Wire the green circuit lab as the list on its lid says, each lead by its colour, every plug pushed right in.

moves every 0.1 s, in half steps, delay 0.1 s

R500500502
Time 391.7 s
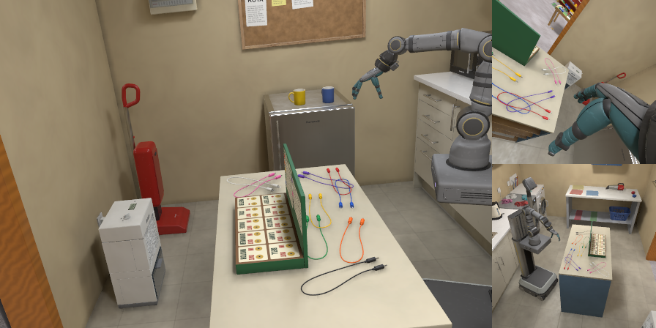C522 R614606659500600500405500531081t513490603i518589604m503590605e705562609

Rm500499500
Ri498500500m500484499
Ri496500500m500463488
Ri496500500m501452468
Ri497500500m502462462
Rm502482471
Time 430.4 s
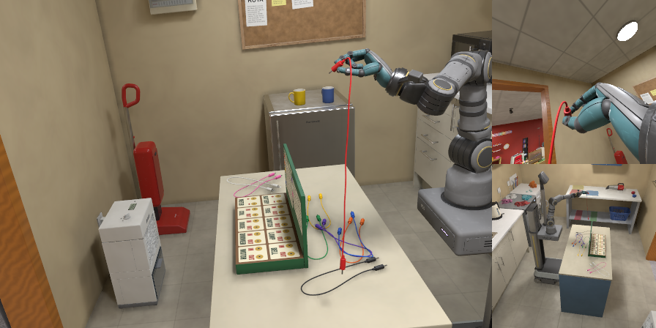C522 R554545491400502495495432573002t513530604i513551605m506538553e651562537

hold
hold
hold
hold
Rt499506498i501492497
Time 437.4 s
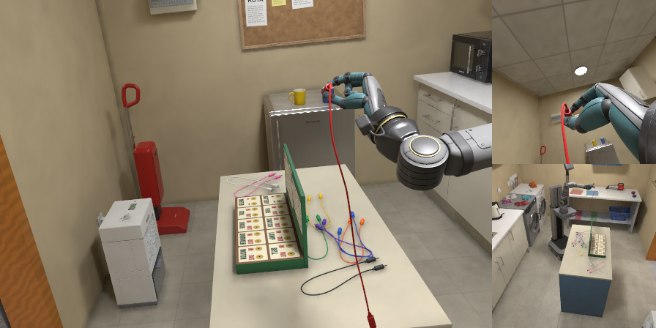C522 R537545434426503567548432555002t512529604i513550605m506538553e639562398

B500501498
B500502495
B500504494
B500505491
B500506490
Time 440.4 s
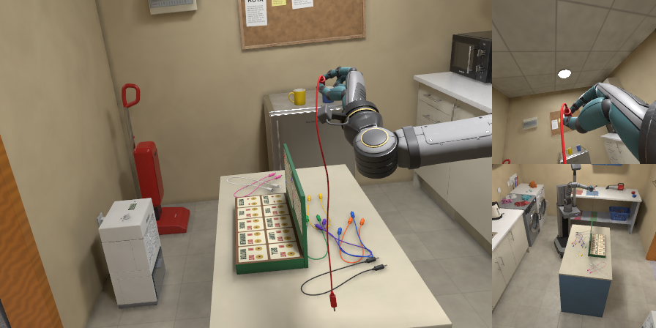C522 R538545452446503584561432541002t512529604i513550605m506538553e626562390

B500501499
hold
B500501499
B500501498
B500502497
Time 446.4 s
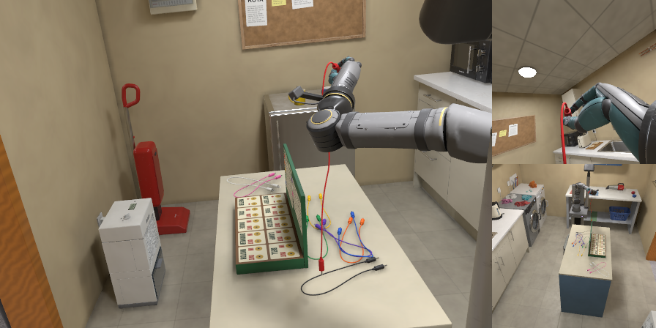C522 R550545483495502600573432506002t513530604i513550605m506538553e596562386

B500533501
B500540500
B500547500
B500553500
B500558501
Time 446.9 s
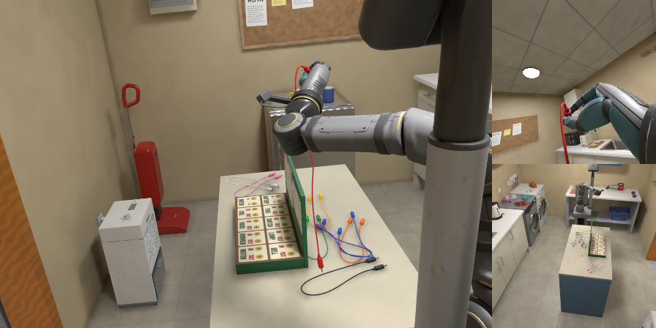C522 R532545483494503600573432506002t513530604i513550605m506538553e578562385

B500563501
B500568501
Rt500507497 B500571500
B500574500
B500575501
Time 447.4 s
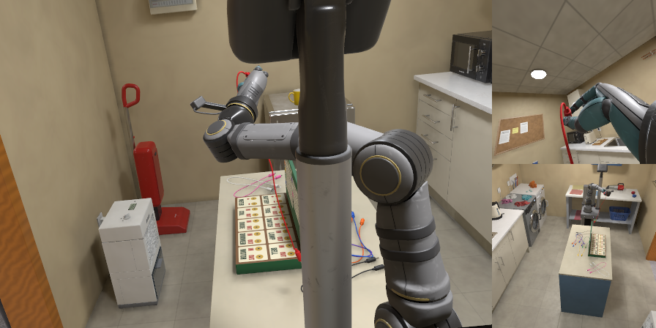C522 R498545482494503600573432506002t513530604i513550605m506538553e545562384

B500576501
B500576501
B500576500
B500573501
B500570501
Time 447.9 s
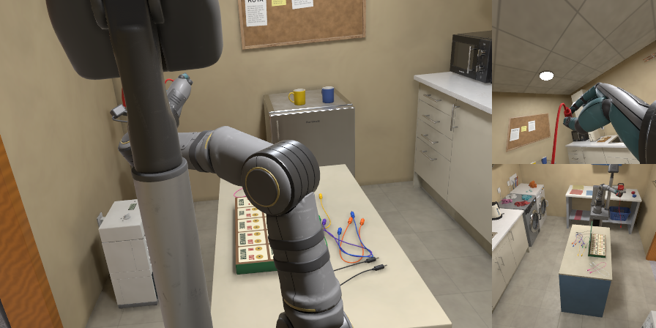C522 R459545480494503600573432506002t512529604i513550605m506538553e506562383

B500567501
B500563500
B500557500
B500551500
B500545501
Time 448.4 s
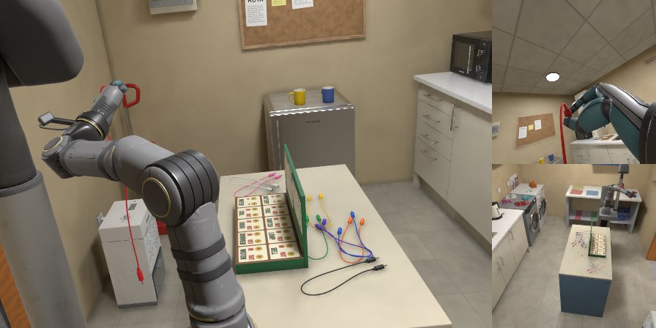C522 R425545479494503600573432506002t512530604i513550605m506538553e473562382

B500538501
B500530500
B500523500
B500515500
hold
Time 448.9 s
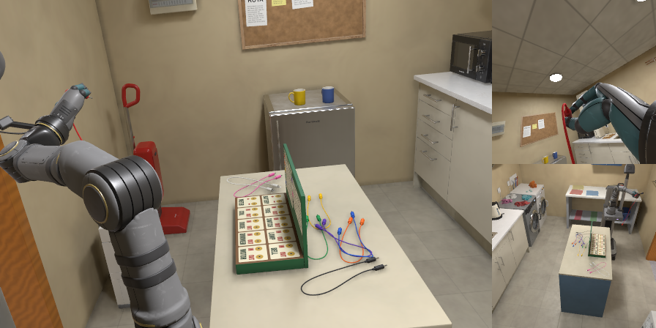C522 R408545479494503600573432506002t512530604i513550605m506538553e455562382

B500503497
B500504491
Rt502507498 B500509484
B500513477
B500517470
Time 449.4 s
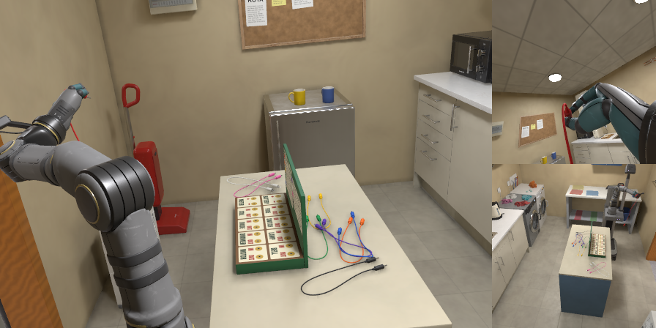C522 R407545480496503600573432505002t512530604i513550605m506538553e452562382

B501521462
B501525456
B501528450
B501531444
B502534438
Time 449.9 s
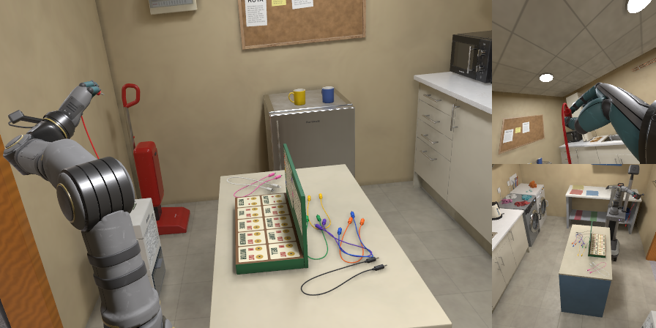C522 R413545486510503600573432495002t512529604i513550605m506538553e444562383

B502537433
B503540428
B503542424
B503544421
B503546417
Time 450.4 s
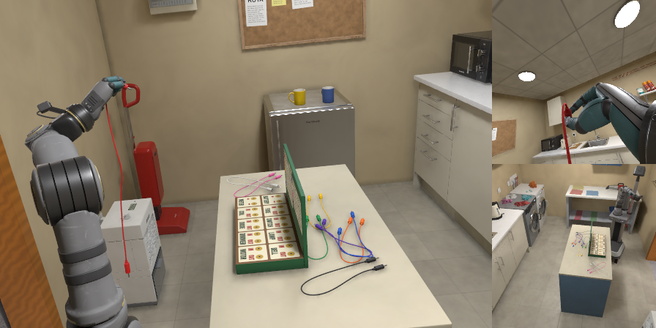C522 R427545496533502594569432477002t512529604i513550605m506538553e432562388

B504548414
B504548412
B504549412
B504550411
B504550410
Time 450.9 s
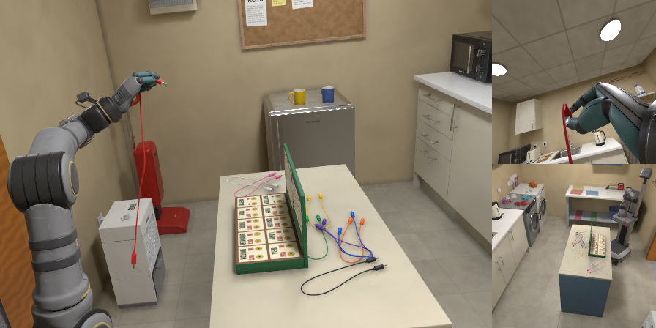C522 R446545503560502580559432458002t512529604i513550605m506538553e419562399

B504549410
B504549411
R504500499 B504548413
B504547415
B504546417
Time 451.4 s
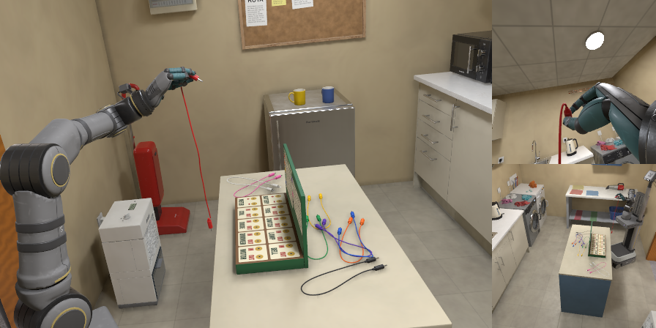C522 R468545504582502557543432441002t512529604i513550605m506538553e410562413

B503544421
B503542425
B503539429
B502537433
B502534439
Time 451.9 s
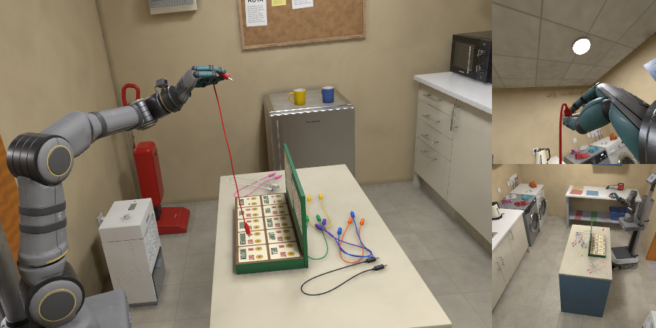C522 R486545499595502532525432431002t512529604i513550605m506538553e406562427

B501531445
B501527451
B501523457
B501520463
B501517470
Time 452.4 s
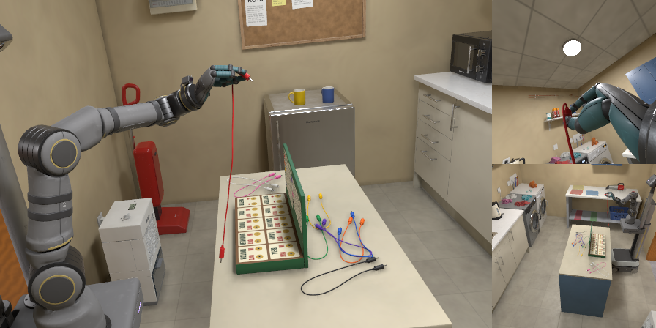C522 R498545492599502514512432428002t512529604i513550605m506538553e405562438

B500513477
B500508485
B500504492
B500503498
B500507500
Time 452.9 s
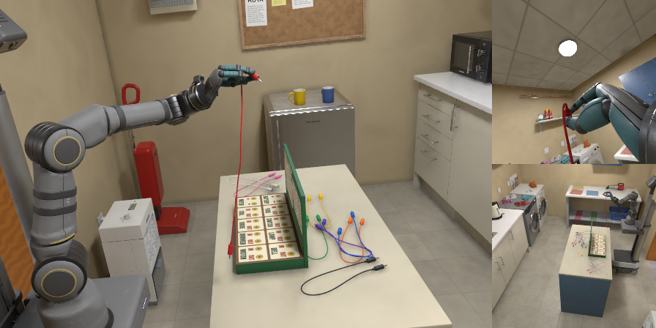C522 R502545489600502506506432427002t512529604i513550605m506538553e405562442

B501515500
Rt503507499 B501524500
B502532500
B502539500
B502545500
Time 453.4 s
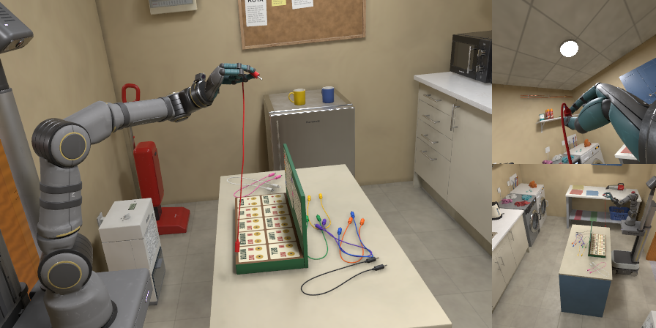C522 R502545498600503506506432427002t513529604i513550605m506538553e405562451

B502551500
B502557500
B503563500
Rt500507498 B503567499
B503570499
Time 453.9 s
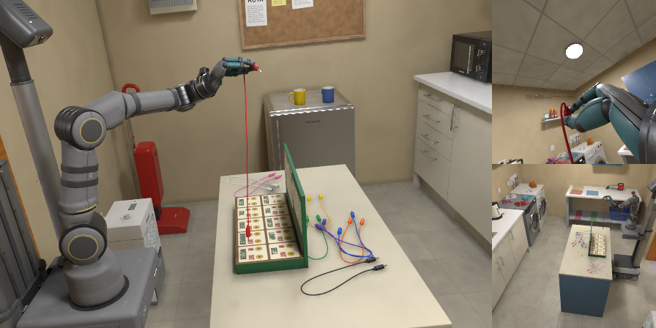C522 R502545525600503506506432427002t514529605i513550605m506538553e406562478

B503573500
B503575500
B504577500
B504577499
B504576500
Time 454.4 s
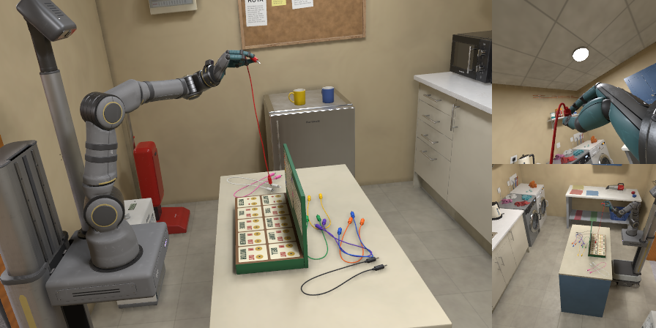C522 R503545558600503506506432427002t513529605i513550605m506538553e406562515

B503574500
B503572500
B503569499
B503565499
B503561500
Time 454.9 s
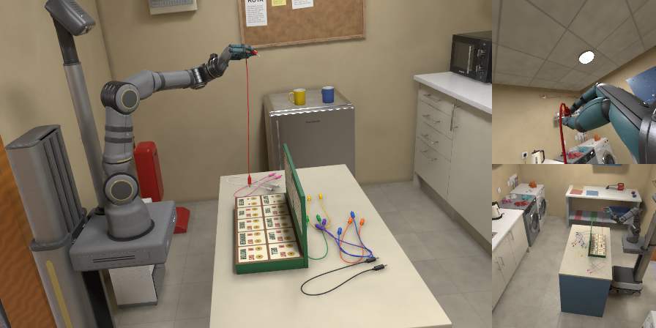C522 R504545596600502506506432427002t513529605i513550605m506538553e407562553

B502556500
B502550500
B502543500
B502536500
B501528500
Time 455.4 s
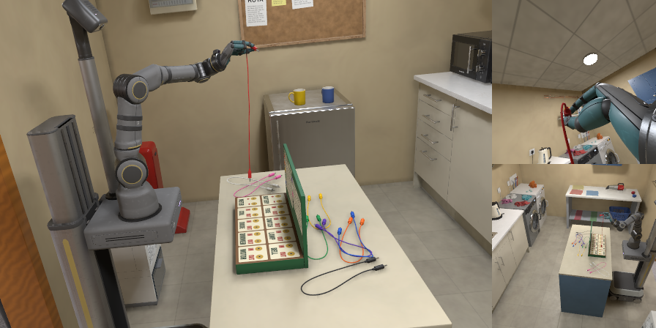C522 R504545625600502506506432427002t513529605i513550605m506538553e407562580

B501520500
B500513500
hold
hold
hold
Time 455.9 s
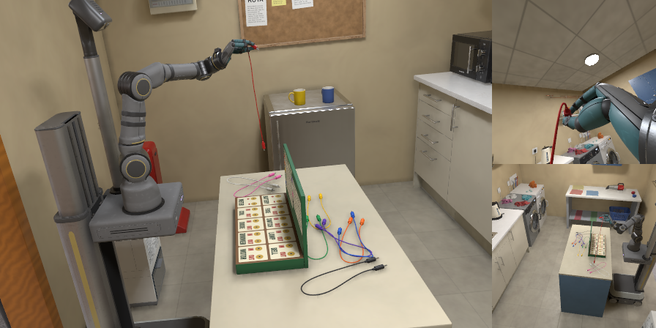C522 R504545637600503506506432427002t513529605i513550605m506538553e407562590

hold
hold
hold
hold
hold
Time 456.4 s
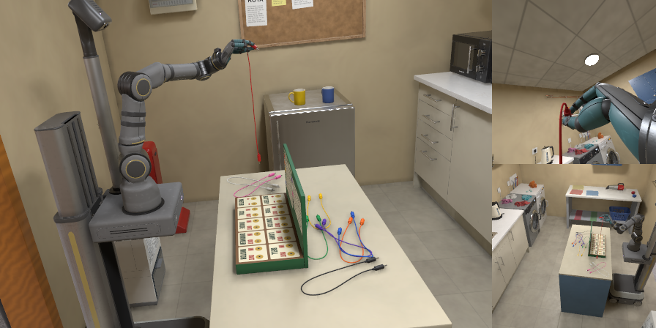C522 R504545637600503506506432427002t513529605i513550605m506538553e407562590

hold
hold
hold
hold
Rt500507497
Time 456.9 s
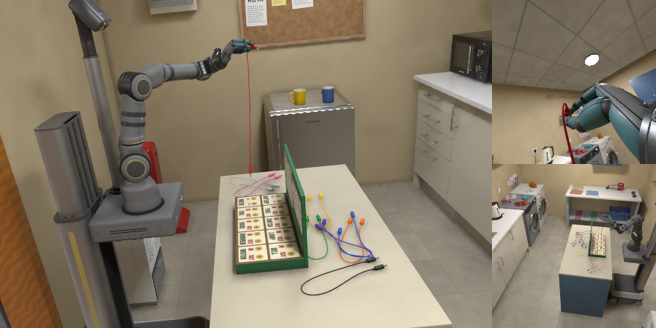C522 R504545637600503506506432427002t513529605i513550605m506538553e407562590

hold
hold
hold
hold
hold
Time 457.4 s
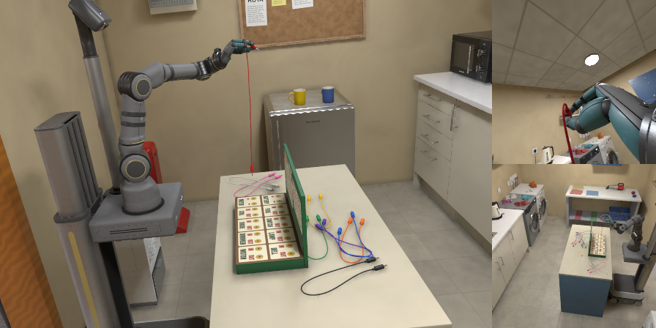C522 R504545637600503506506432427002t512529604i513550605m506538553e407562590

hold
hold
hold
hold
hold
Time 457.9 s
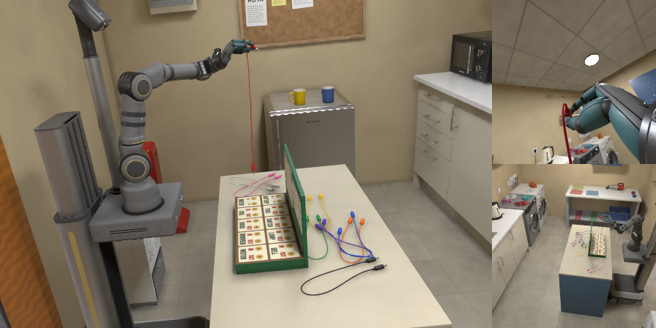C522 R504545637600503506506432427002t512529604i513550605m506538553e407562590

hold
hold
hold
hold
hold
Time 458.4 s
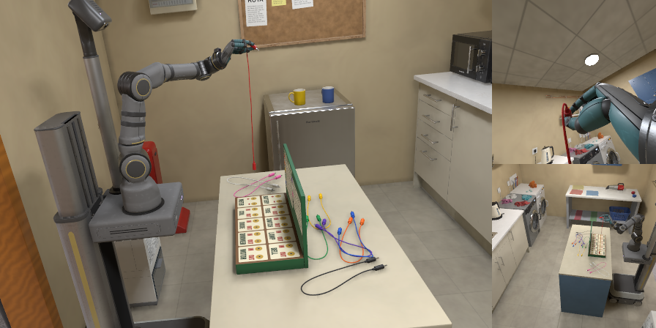C522 R504545637600503506506432427002t512529604i513550605m506538553e407562590

hold
hold
hold
hold
hold
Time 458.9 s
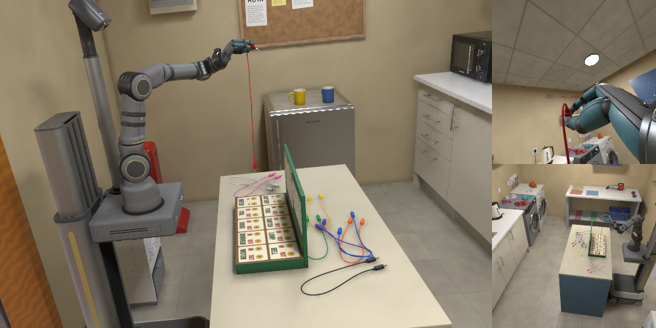C522 R504545637600503506506432427002t512529604i513550605m506538553e407562590

hold
hold
hold
hold
hold
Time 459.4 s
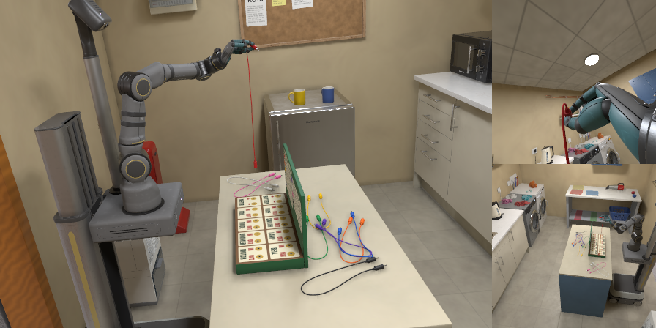C522 R504545637600503506506432427002t512529604i513550605m506538553e407562590

hold
hold
hold
hold
R498514502497498504500t502507498
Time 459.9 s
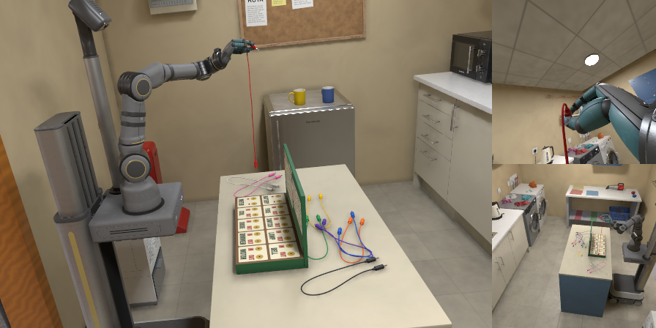C522 R504545637600503506506432427002t512529604i513550605m506538553e407562590

R491534507497496508500
R481568519495492517500
R473600530496488526500
R469626541500484535500t502508498i501492498
R468642547505482541500t502510497i502491497
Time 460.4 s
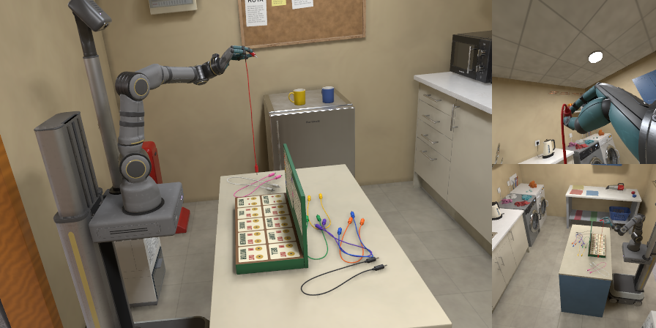C522 R502554639599509509513431429002t512529604i513550605m506538553e405562589

R468650553512482547500t502511497i502489497
R470652554518484550500t502513496i502488496m500500499
R476652545525490553500t502514495i502486495
R483652528529498556500t502516495i502485494
R494646501533510556500
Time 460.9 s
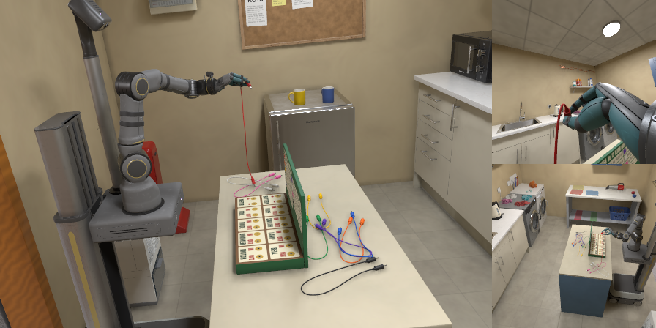C522 R496583650591536522540444427001t513530604i514550605m506538553e406562591

R504640474537524555500
R515630448542538550500
R523620425543548546500
R527614411542556540500
R528610405541560535500
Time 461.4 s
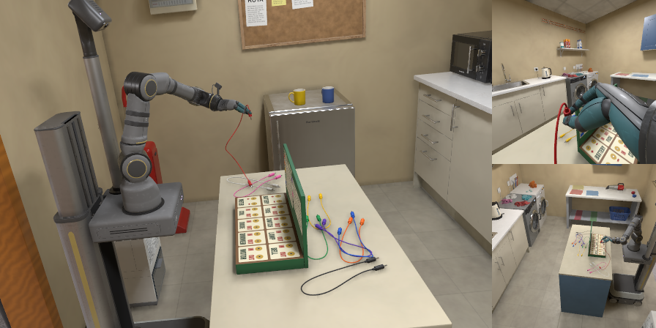C522 R496610646578559522540480411001t512530604i513550605m506538552e412564593

R531612404536564528500
R535614404531566522500
R539620405522566516500t502513495i502487495
R543624406514564511500t501508497i501492497
R547626407505558507500t501506498i501493498
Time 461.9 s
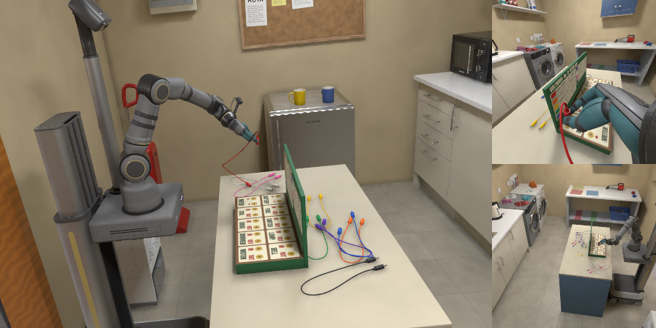C522 R502633627572569506501507400001t512530604i513550605m506538552e423568594

R548626409497550504500m500500501
R540622424489538502500
R530612442484524501500
R516584466486512502500t501508497i501492497
R509552483489504502500t501507498i501493498
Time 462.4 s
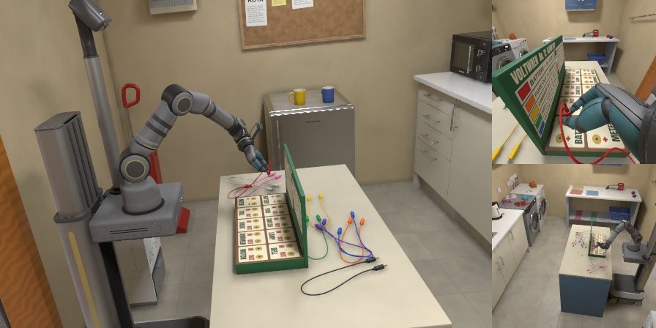C522 R510657610568571482469505405002t512530604i513550605m506538553e440580597

R503526492
hold
R500504498498500500500
hold
hold
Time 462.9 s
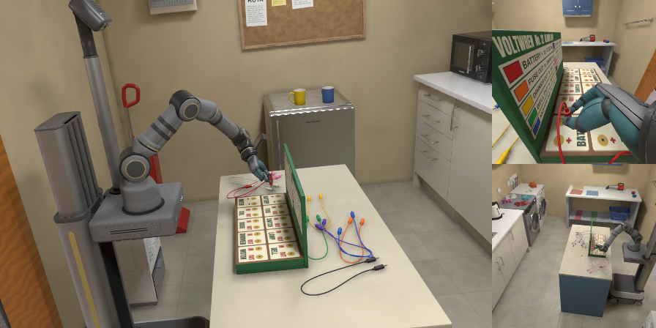C522 R511664608567571478468501405002t512530604i513550605m506538553e444585599

hold
hold
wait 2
R498498500
hold
hold
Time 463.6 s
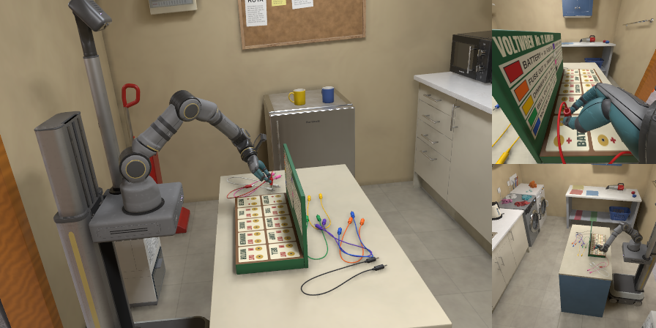C522 R511664608567571477468500405002t512530604i513550605m506538553e444585599

hold
hold
hold
Ri501492497
hold
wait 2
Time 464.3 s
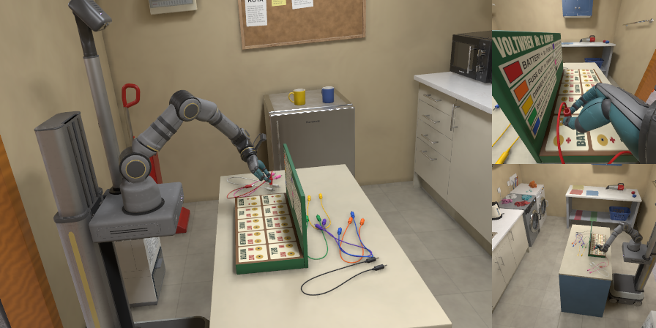C522 R510664608567571477468500405002t512529604i513550605m506538553e444585599

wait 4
R511510498499500496500
R521522497498500489500
R529530497498498486500
R529532497499498484500
R521522496498498487500
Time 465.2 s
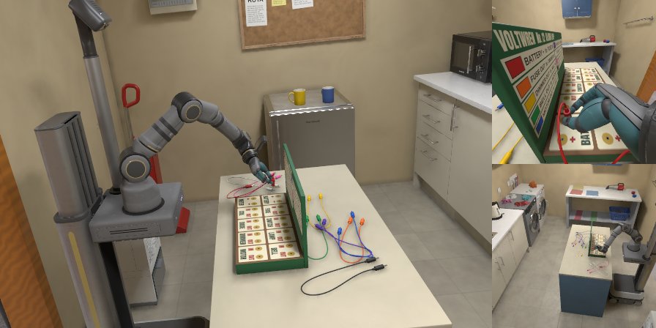C522 R513666608569568477468500405002t512529604i513550605m506538553e445587601

R513512496
hold
R502500498500500498500
hold
hold
hold
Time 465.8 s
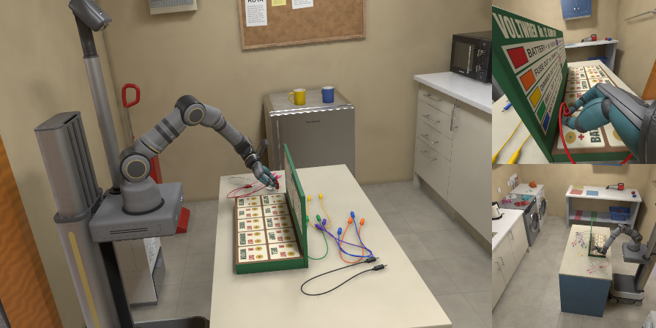C522 R516669608574564476468502405002t512529604i513550605m506538553e447590602

R501508504502500500500
R502518511504500501500
R502524513
R502526511
R501520506502500500500
R502516502
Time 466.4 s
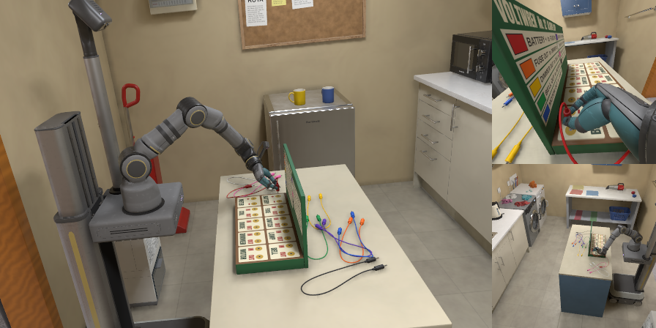C522 R516672610573564477468503405002t512529604i513550605m506538553e448592603

R500512500
R500510498
R500510498
R500510498
hold
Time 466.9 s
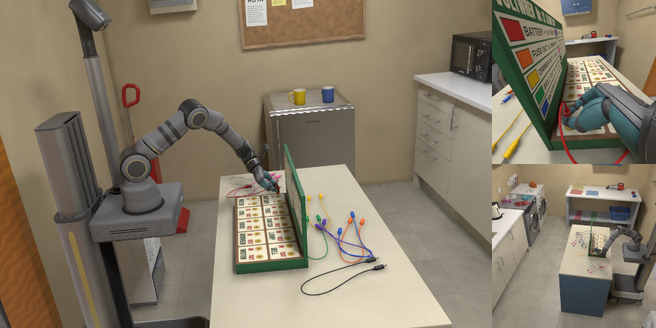C522 R516675610573564478468503405002t512529604i513550605m506538553e449594604

hold
hold
hold
R502504498500500502500
R502506500499500504500
R502510500t500509497m500500499
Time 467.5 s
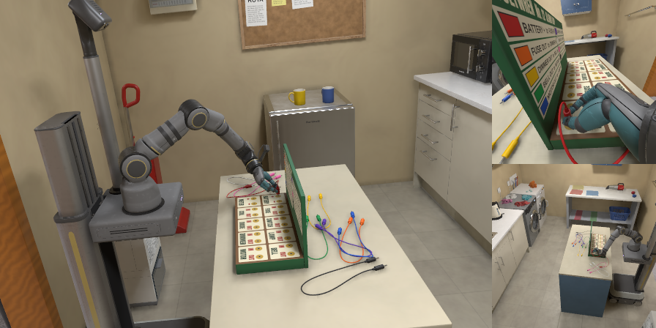C522 R516676610573564478468503405002t513529604i513550605m506538553e449594604

R500512500t501511497i502490497
R500514500t501512496i502489496
R500516500t501514495i502487495
R500518498t501515494i502485494
R502520498t501517493i503484493
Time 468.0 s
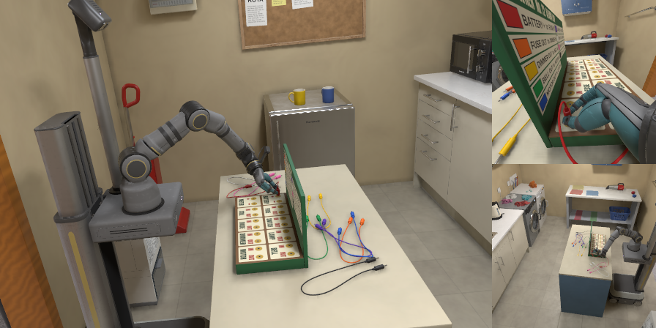C522 R516678611572565477468503405001t514530604i513550605m506538552e450596604

R502520498
R502518500t500516494
R504518499
R504518499
R504518499
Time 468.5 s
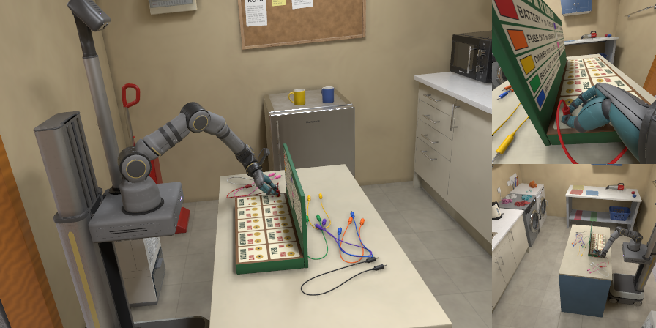C522 R516679611573565477468503405001t516530604i517550605m506538552e450597605

hold
hold
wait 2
R502504500t498508497i499491497
R500496500500500500500t501500500i500499500
R500490500t500499500i500501500
